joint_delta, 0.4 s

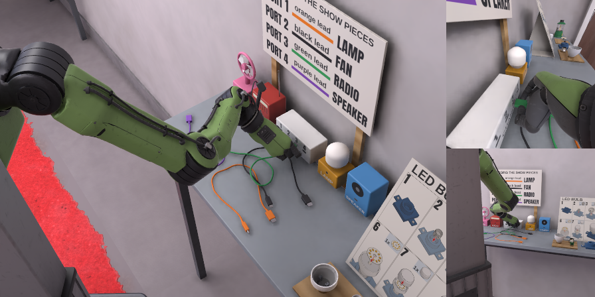R joints -2 43 73 -85 153, 333 -623 25, 33 -41 -85, -82 -56 -5, 4, tips 15 34 105, 18 60 109, 6 45 63, -10 43 56. Torso joints 846. Base. Camera -655 -556 1127, 67 8 -74, 3 -100 -8

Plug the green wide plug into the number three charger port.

R502498507472471506t500496501i500504500m500500500r500500500 B500500501
